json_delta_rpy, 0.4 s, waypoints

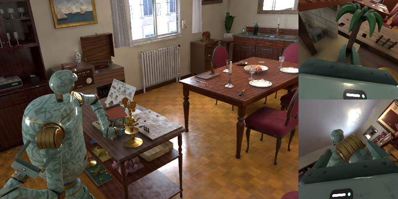R 47 -318 1196, 47 72 51, 84 -19 -51, 110. L 354 525 803, 53 78 -35, 83 -56 1, 15. Base. Camera 550 -1324 1814, 1 92 -38, 100 -4 -7

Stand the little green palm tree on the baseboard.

{"right": {"position": {"x": 0.3, "y": 0.4, "z": 0.1}, "rotation": {"roll": 0.0, "pitch": -0.1, "yaw": 0.0}}, "left": {"position": {"x": 0.2, "y": 0.0, "z": -1.4}, "grip": 0.24}}
